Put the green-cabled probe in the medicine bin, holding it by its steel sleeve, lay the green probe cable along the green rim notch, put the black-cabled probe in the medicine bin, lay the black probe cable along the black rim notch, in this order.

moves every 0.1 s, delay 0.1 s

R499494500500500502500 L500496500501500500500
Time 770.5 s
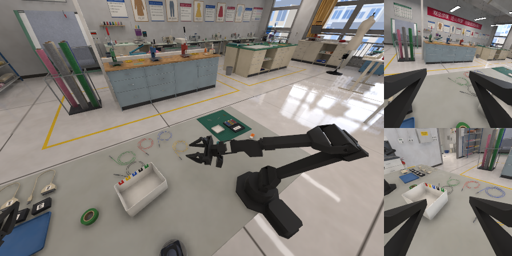C540 R495615347406531516519508598066 L363602286490508599599492511066

L500494501500501503500
L500492504498502508500
L500489508495504518500
L500484514492508529495
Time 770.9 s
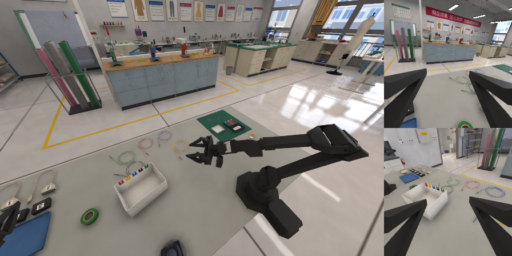C540 R495615347406531516519508598066 L363602286491510599600500509066

L501482519489512541500
L500482524487514548497
L500483528487517552500
L500484531487519555500
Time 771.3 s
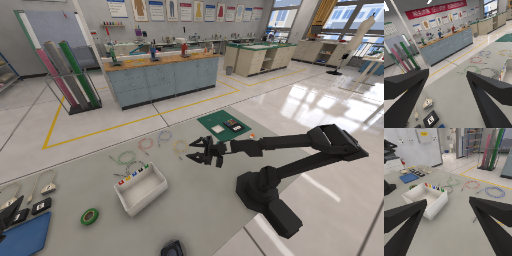C540 R495615347406531516519508598066 L363599293498522597587549491058

L498486533488521556500
L497488534488523555495
L497491536489525554500
L497494537489526553500
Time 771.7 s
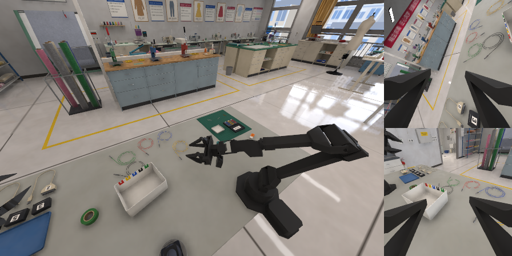C540 R495615347406531516519508598066 L362597304504538593535586463053

L497497539490527552500
L497499540491529552495
L496501541491531551500
L496504541491532550500
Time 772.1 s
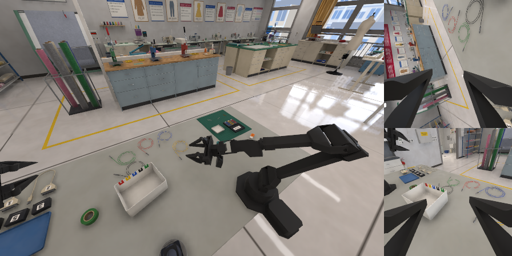C540 R495615347406531516519508598066 L361599316506552585467581452048

L496507542492533549500
L497509542492535549495
L497512543492536548500
L499514544491537546500
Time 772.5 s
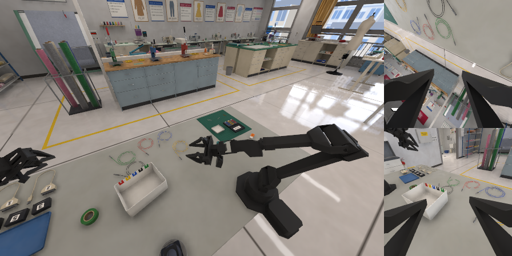C540 R495615347406531516519508598066 L360604329505565576414542470043

L499517545491538545500
L500519545491539544495
L500521545491540544500
L501523545491541543500
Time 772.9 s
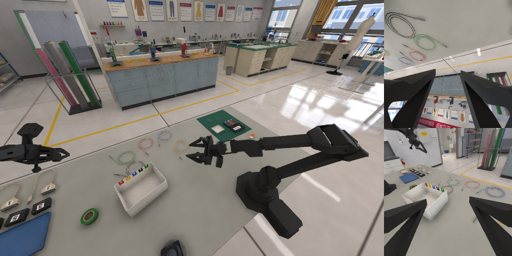C540 R495615347406531516519508598066 L360613343501576565401491511038

L502525544491542542500
L504528543490542540495
L505530543490542539500
L506531542489543539500
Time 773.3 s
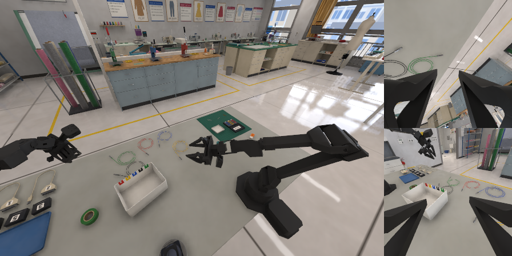C540 R495615347406531516519508598066 L360625356493583556432455558033

L507533541488544538500
L507534539487544538495
L508535538487544537500
L509536536486544536500
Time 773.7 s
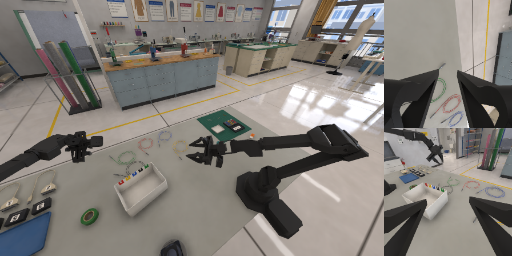C540 R495615347406531516519508598066 L363639368483586547493451587028

L509535533487542534500
L507533530487538531500
L506525525490531525500
L504516519493523519497
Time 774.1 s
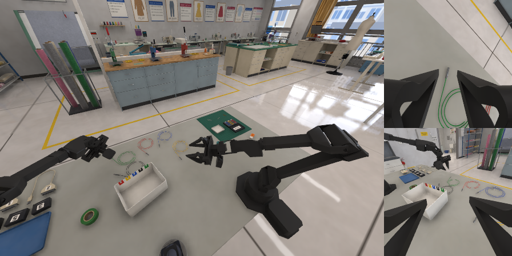C540 R495615347406531516519508598066 L365653377473586542548474584028

L503506514497514512500
hold
hold
L500490506502501501500
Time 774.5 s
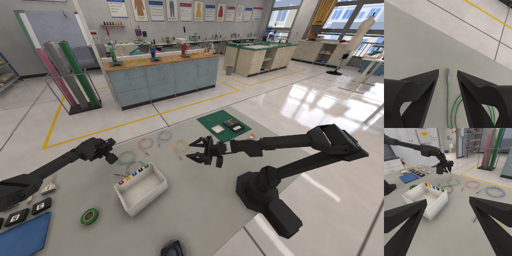C540 R495615347406531516519508598066 L366657379469586541560484578025

hold
hold
L501491505
L502495506503500500500
L504501509504499500500
